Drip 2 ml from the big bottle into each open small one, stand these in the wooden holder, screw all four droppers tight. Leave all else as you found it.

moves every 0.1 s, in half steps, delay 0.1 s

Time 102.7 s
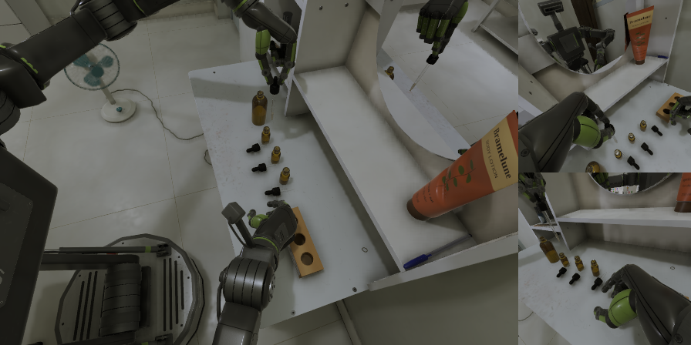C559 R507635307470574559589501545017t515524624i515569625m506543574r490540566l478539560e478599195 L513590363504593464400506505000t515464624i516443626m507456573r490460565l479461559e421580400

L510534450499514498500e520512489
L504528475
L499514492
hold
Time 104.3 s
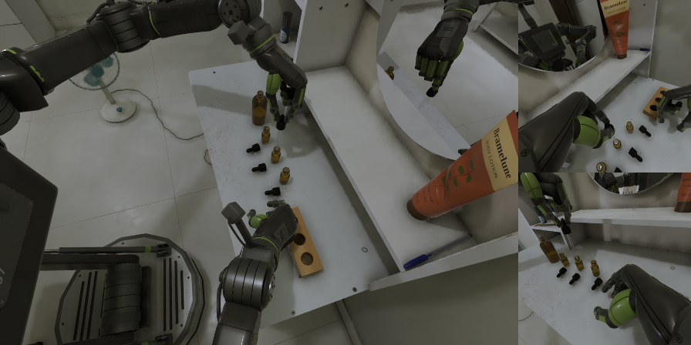C559 R507635307470574560589501545017t515524624i515569625m506543574r490540566l478539560e478599195 L517604352497593463401503516000t515464624i516443626m507456573r490460565l479461559e426584396

Lt502489496i501510496m500500497r500500497l500500498
L497498499501502497500t502485495i502513495l501500497
L497498497501502496500m500500497r500500497
L497498497501500496500m500500497r500500497l501499498
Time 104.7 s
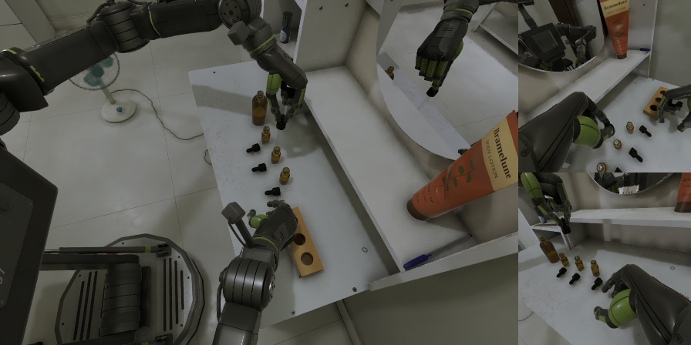C559 R507635307470574560589501545017t515524624i515569625m506543574r490540566l478539560e478599195 L517604352498593464401504517000t516460623i517445625m507456570r490460562l479461556e426584397

L497496499i502512495m500500497l500499498
L498484501t501489496m500500497r500499497l500500498
L497466505m500500497l500500498
L492444520
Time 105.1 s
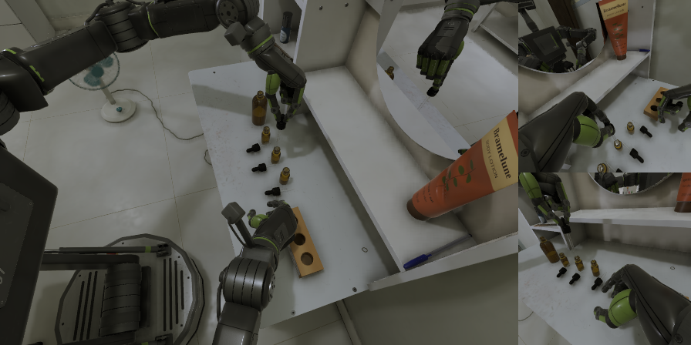C559 R507635307470574559589501545017t515524624i515569625m506543574r490540566l478539560e478599195 L517602352500593464402506516000t516460623i517445625m507456567r490459559l479460554e426583397

L485428537m500500497r500499498l500499498
L481426555500496500500
L476434567500492500500
L468456579502480499500m500499499r500499499l500499499
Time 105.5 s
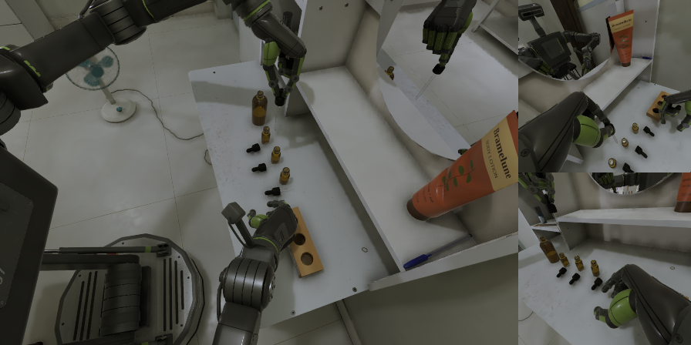C559 R507635307470574560589500545017t515524624i515569625m506543574r490540566l478539560e478599195 L514588362500593464401506514000t516460623i517445625m507456563r490458557l478459551e423578398

L462480587500470500500
L461494589500468500500e439496527
L464500582500472500500e446496521
L475506557500482500500e462498513
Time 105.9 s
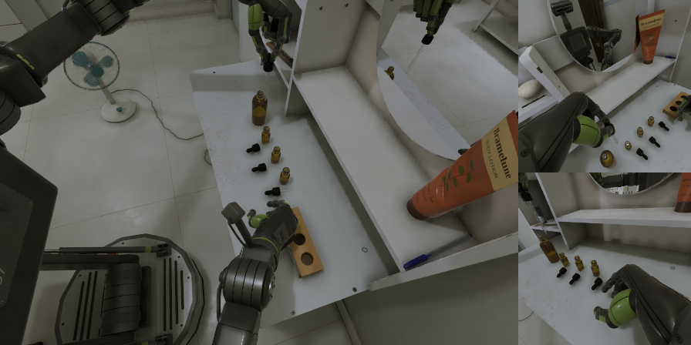C559 R507635308470574560589500545017t515524624i515569625m506543574r490540566l478539560e478599195 L506584381508593464400506493000t516460623i517445625m507455563r490457556l478459551e410577404

L486512532
L494508515
hold
L499496498502500499500
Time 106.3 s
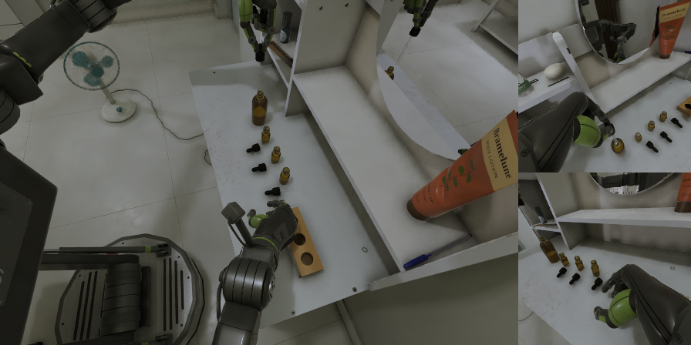C559 R507635307470574560589501545017t515524624i515569625m506543574r490540566l478539560e478599195 L504586388510593465401506488000t516460623i517445625m507455563r490457556l478459551e408577405

hold
hold
L501502497501500502500
L504506501
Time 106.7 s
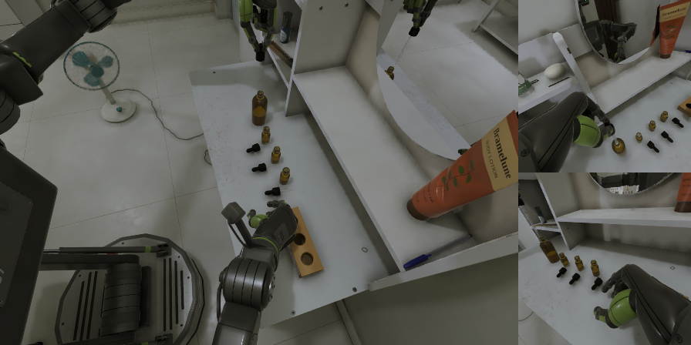C559 R507635307470574560589501545017t515524624i515569625m506543574r490540566l478539560e478599195 L504586388510593465401506488000t516460623i517445625m507455563r490457556l478459551e408577405

L504510501
L504514499502498499500
L501518497
L499518498
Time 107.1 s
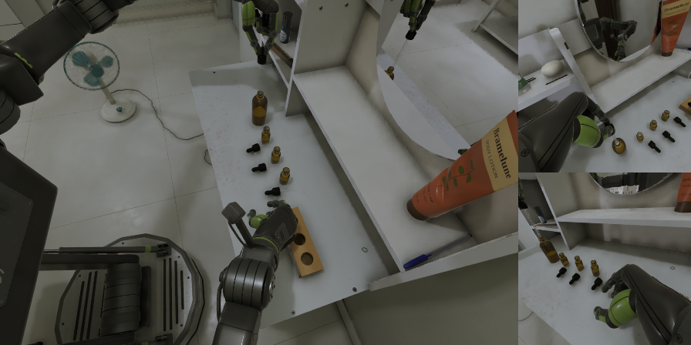C559 R507635307470574559589501545017t515524624i515569625m506543574r490540566l478539560e478599195 L505589389510594466401506487000t516460623i517445625m507455563r490457556l478459551e408578405

L497514499
L497508499
hold
Lt502488496
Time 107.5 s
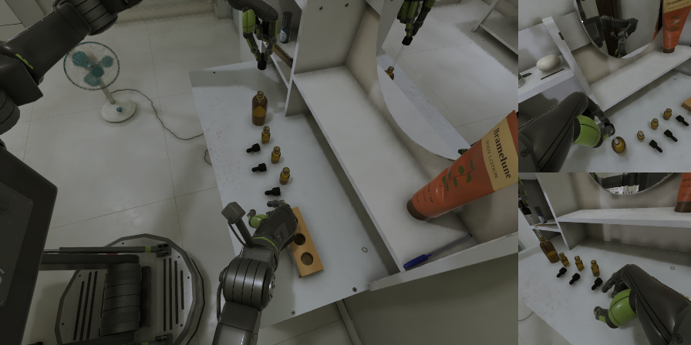C559 R507635308470574559589501545017t515524624i515569625m506543574r490540566l478539560e478599195 L505592389510594466401506487000t516460623i517445625m507455563r490457556l478459551e407579405

L499498498
hold
L499500496
L497514497
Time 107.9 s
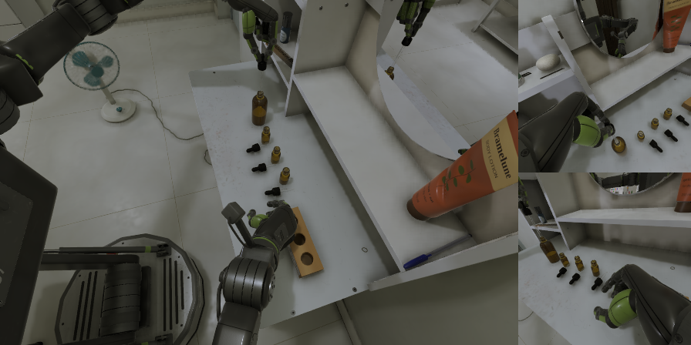C559 R507635307470574559589501545017t515524624i515569625m506543574r490540566l478539560e478599195 L505592389510594466401506487000t516460624i517445625m507455563r490457556l478459551e407579405

L497532499
L499554498
L499568496
L499562496
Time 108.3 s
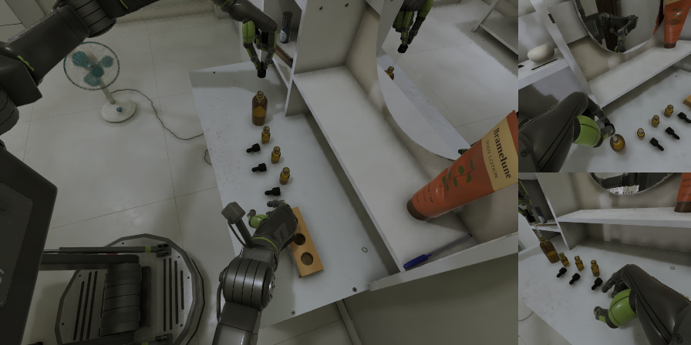C559 R507635307470574560589501545017t515524624i515569625m506543574r490540566l478539560e478599195 L505600389510594466401506487000t516460624i517445625m507455563r490457556l478459551e405581405

L497542499500500500500
L497520499
hold
hold
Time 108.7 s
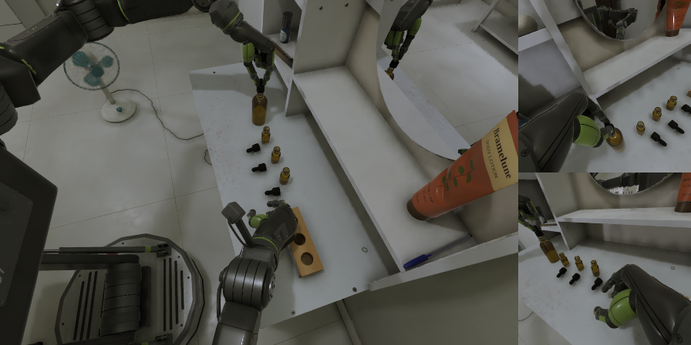C559 R507635308470574559589501545017t515524624i515569625m506543574r490540566l478539560e478599195 L505610389510594466401505487000t516460624i517445625m507455563r490457556l478459551e403584406

hold
Lt501494498i500506498
Lt499500500i500501500
Lt500502500i500498500
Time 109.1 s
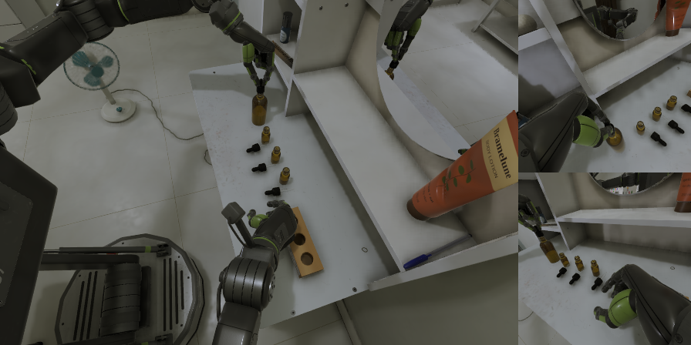C559 R507635307470574560589501545017t515524624i515569625m506543574r490540566l478539560e478599195 L505610389510594466401505487000t516460624i517445625m507455563r490457556l478459551e403584406

hold
hold
hold
Lt499499500i499501500m499501511r500502509l501502508
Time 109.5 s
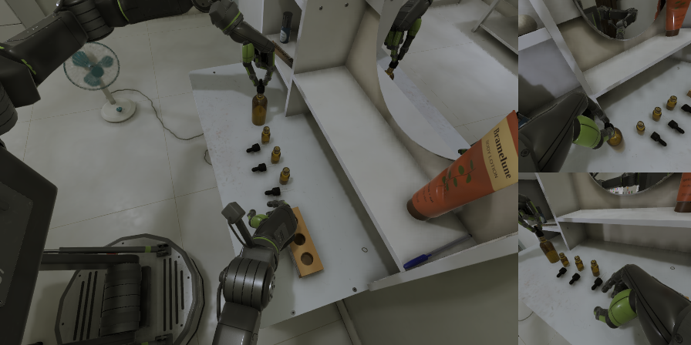C559 R507635307470574559589501545017t515524624i515569625m506543574r490540566l478539560e478599195 L505610389510594466401505487000t516464624i517442625m507455563r490457556l478459551e403584406

hold
Lm500500507
Lt500499500m500500501r500500501
L499490496
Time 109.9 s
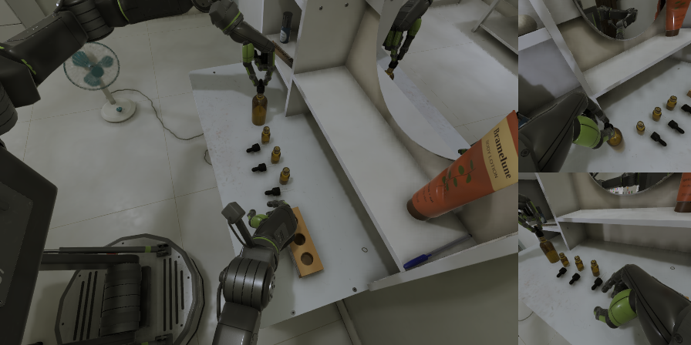C559 R507635307470574560589501545017t515524624i515569625m506543574r490540566l478539560e478599195 L505610389510594466401505487000t515464624i516441626m506456573r490459565l479461558e403584406

L499480496
L499458498
L500426500499500503500
L499404498l500500499e528472495
